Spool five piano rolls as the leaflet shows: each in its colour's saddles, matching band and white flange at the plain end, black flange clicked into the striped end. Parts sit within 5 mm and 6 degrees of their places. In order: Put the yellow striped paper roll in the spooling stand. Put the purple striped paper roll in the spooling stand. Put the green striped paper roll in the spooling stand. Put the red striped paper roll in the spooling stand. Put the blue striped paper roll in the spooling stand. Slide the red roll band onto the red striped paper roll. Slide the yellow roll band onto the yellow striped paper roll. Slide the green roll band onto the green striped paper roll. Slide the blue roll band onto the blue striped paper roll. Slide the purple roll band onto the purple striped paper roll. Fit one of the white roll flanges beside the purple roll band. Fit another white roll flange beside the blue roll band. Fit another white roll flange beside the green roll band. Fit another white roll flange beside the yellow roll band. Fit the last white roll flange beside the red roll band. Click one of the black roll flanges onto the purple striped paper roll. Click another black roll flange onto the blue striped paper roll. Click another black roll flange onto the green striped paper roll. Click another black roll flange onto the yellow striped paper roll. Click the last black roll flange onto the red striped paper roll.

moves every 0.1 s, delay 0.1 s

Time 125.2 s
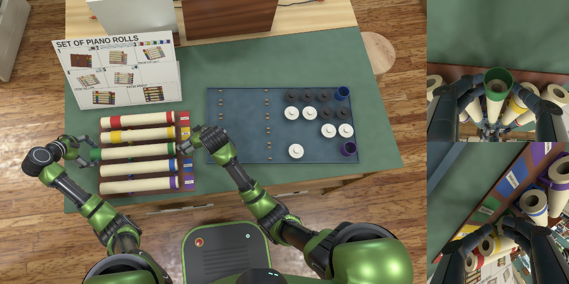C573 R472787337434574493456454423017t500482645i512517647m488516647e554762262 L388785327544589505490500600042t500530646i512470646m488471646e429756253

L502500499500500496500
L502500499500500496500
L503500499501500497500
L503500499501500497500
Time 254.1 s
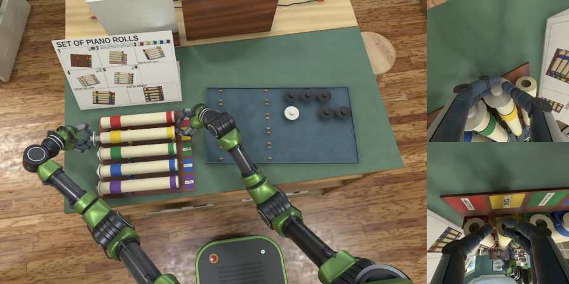C573 R469786356434575494512502401018t500482645i512517647m488517646e555770273 L381786343531590530528461588008t500515645i512496645m488482647e424756255

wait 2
L503499500
L505499500500501500500
L506499500
L506498500
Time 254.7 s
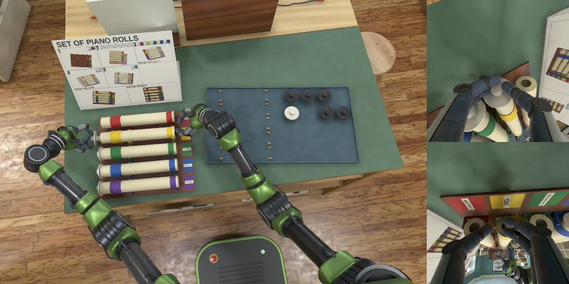C573 R469786356434575494512502401018t500482645i512517647m488517646e555770273 L381786344531590530529461588008t500515645i512496645m488482647e424756255

L506498499
L505498499500500499500
L504499499500500498500
L503500499500500497500
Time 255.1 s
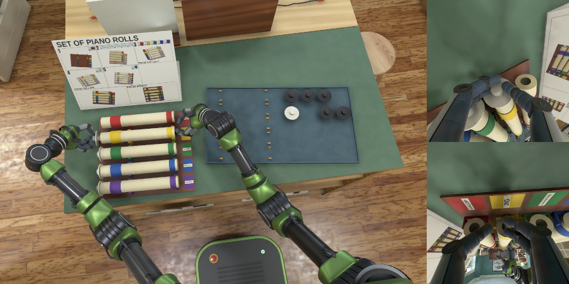C573 R469786356434575494512502401018t500482645i512517647m488517646e555770273 L383786344531590530529461587008t500515645i512496645m488482647e425757255

L503500499500500497500
L503500499501500496500
L502500499501500496500
L502500499501500496500
